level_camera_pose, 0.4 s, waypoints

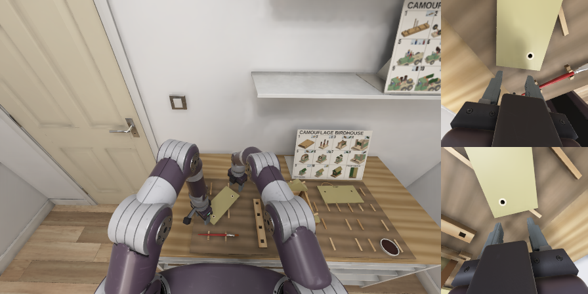R 87 810 540, 0 100 0, -71 0 70, 51. L -84 811 364, 1 100 0, 72 0 -70, 48. Base. Camera 864, 0 69 73, 100 0 0
R522703385500600500429500570051 L479703341501600500572500430048 B500500500

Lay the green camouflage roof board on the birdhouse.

R525698371500600500471500596064 L475698355500600500530500404064
